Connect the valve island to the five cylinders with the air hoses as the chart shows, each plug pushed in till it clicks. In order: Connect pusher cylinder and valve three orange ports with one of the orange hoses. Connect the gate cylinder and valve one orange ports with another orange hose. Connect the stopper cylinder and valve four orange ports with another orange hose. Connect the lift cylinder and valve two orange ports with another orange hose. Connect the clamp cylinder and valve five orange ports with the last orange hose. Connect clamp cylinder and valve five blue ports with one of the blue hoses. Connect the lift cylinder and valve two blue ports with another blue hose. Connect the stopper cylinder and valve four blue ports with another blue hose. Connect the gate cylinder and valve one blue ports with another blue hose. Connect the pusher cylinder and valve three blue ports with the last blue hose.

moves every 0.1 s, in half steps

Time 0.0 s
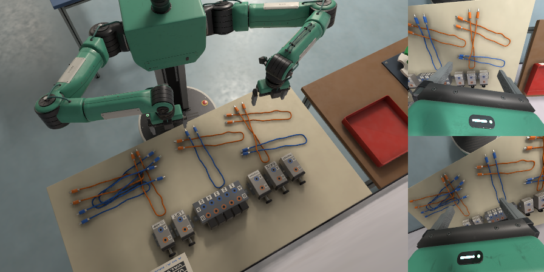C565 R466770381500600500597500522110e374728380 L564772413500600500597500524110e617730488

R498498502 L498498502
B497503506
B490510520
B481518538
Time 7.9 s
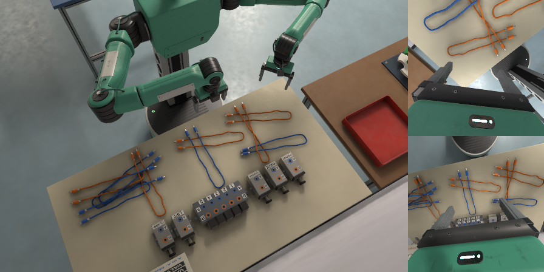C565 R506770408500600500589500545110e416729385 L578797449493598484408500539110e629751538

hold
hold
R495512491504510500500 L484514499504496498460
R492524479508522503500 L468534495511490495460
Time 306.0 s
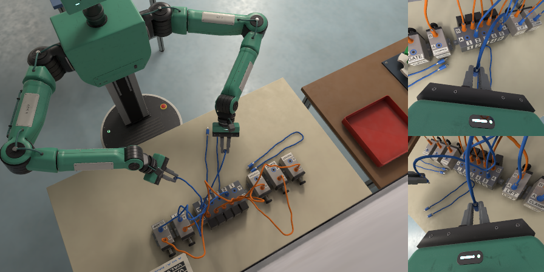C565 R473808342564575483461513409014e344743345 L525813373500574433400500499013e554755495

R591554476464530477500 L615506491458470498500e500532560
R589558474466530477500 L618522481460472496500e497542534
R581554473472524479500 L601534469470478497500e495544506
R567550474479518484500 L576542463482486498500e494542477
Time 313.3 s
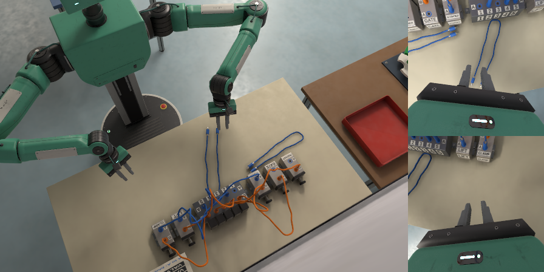C565 R422804344532590471432500426025e312739350 L520804398506591460401501487024e554746505

R470494503
L500498502
hold
hold
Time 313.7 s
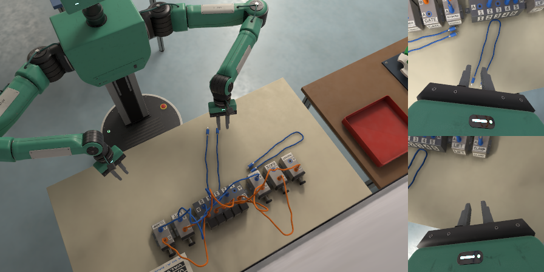C565 R418803345530591473432500427025e309739351 L521804397506591460401501487024e554746505

hold
hold
hold
R500500502
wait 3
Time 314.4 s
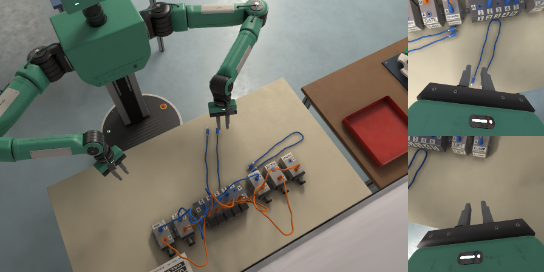C565 R418803345530591473432500427025e310739351 L521804397506591460401501487024e554746505

B500503500
B500512500
B500525500
R506498505 B500538500
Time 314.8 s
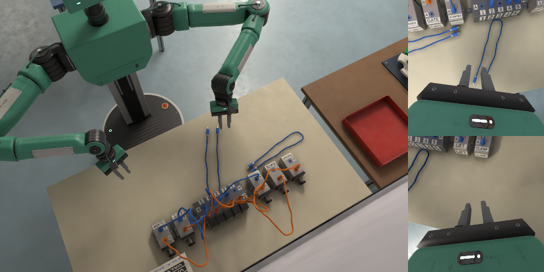C565 R421804346530591473432501427025e314739353 L524803399507591460401501487024e559746507

B500549500
L505502507500500502500 B500558500
B501563500
B501564500
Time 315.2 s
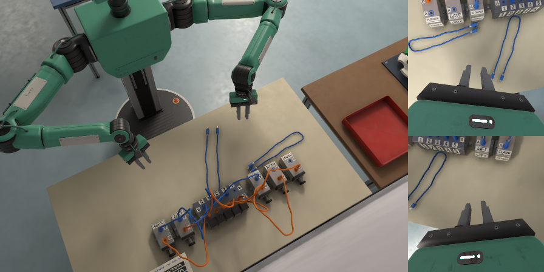C565 R443803358530591473432500427025e335739364 L546804411506591460401500487024e579746518

B500562501
B500558501
B500550500
B500540500
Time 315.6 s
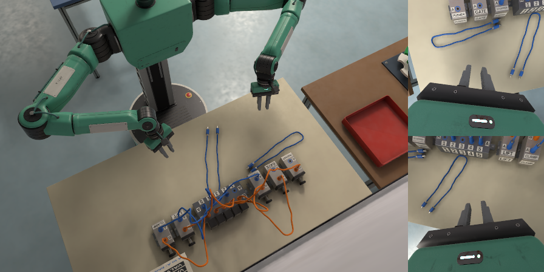C565 R466803369529592472432500427025e357739375 L568804422505591460401500487024e601746529

B500529500
B500515500
hold
hold
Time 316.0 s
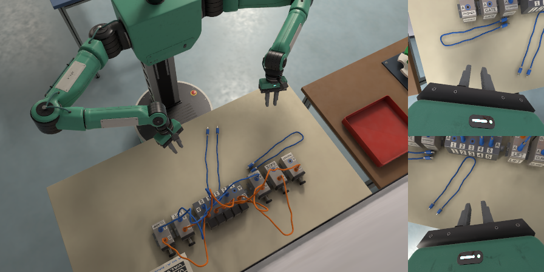C565 R472803373530592473432500427025e363739379 L575804426505591460401500487024e608746533

hold
hold
hold
hold
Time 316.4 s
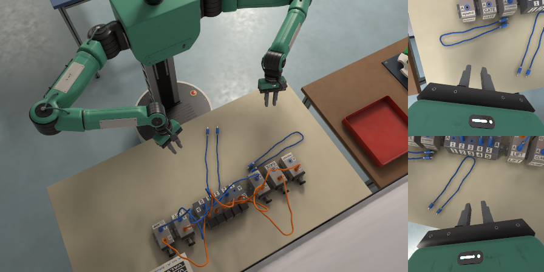C565 R472803373530591473432500427025e364739379 L575804426506591460401500487024e608746533

hold
hold
hold
hold
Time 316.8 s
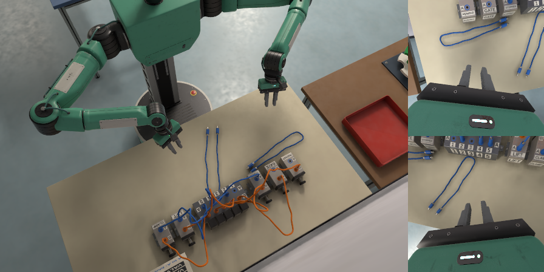C565 R472803373530591473432500427025e363739379 L574804426506591460401500487024e608746533

L494504481504492500500
L488510459508480503500
L482516438516464505500
L479520428521450508500
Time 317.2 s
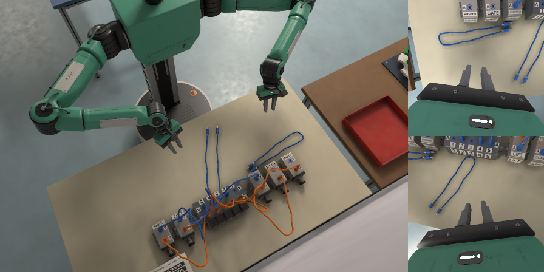C565 R472803373530591473432500427025e363739379 L573806418509594467404499473024e607746520

L477522428525438512500
L478522436527432515500e464498370
L477520444526430519500e462504388
L477518448522428522500e463514406
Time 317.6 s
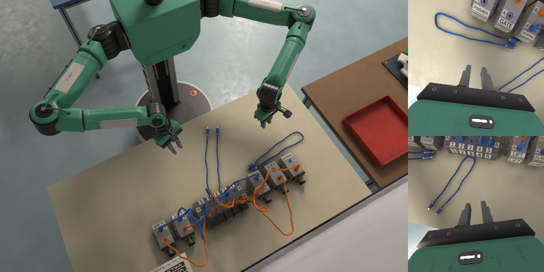C565 R472803372530591473432500427025e363739379 L568811403508599490428499431024e601746494

L477522450520428526500e465524422
L477522450516428528500e468526435
L476524452511428529500
L476524452507428531500
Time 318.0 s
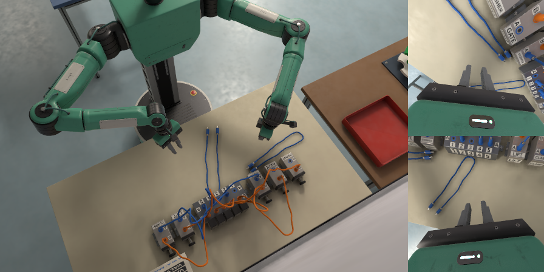C565 R472804372530591473432500427025e363739379 L563816392488599502474499404024e595751480

L478524452503428532500
L479528450497428534500
L481532448493428533500
L483536448489430531500
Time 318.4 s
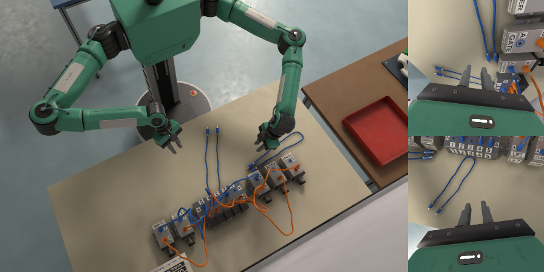C565 R472803373530591473432500427025e363739379 L559823381465593490527499404024e593760478

L484544452487436527500
L488548459488444523500
L492550473491464515500
L497544488493484505500
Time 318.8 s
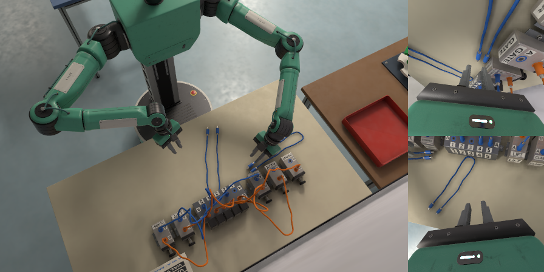C565 R472803373530591473432500427025e363739379 L556833372458585469562501421024e592769480

L498526498
hold
L500498502
hold
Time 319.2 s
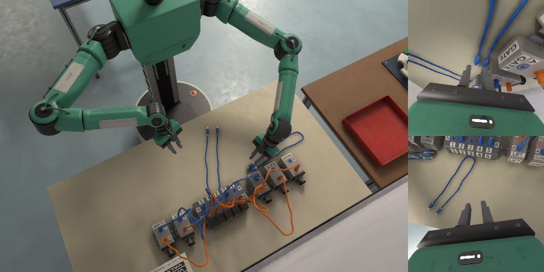C565 R472803373530591473432500427025e363739379 L556836371459585467563500422024e592771480

L498498502498500500496
L492504499492500495500
L486510497483500486500
L485514493468500475500
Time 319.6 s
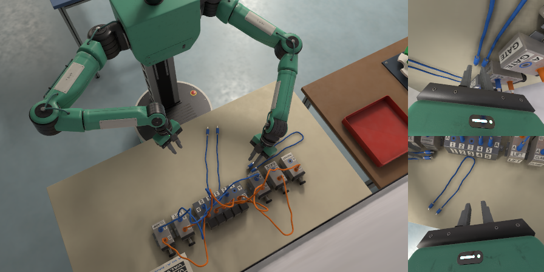C565 R472803372530591473432500427025e363739379 L555838370465584459563489423020e593772482

L485516491457500468500
L487518491458500472500
L491520493468502479500e501508506
L494520497481502488500e498510500
